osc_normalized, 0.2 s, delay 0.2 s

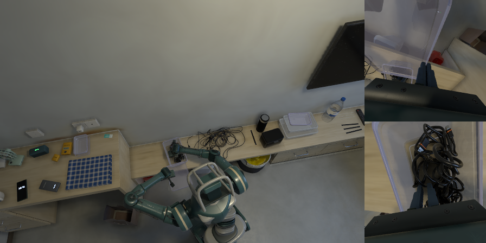R 571 2 42, 22 10 -97, -18 -97 -14, 12. L 375 146 192, 14 -4 -99, 24 97 0, 1. Base. Camera -224 236 1998, 46 -21 -86, -51 -86 -7

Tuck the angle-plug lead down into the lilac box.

[0.008, -0.012, 0.001, 0.000, 0.000, 0.000, 0.99, 0.000, 0.000, 0.000, 0.000, 0.000, 0.000, 0.99, 0.000, 0.000, 0.000]
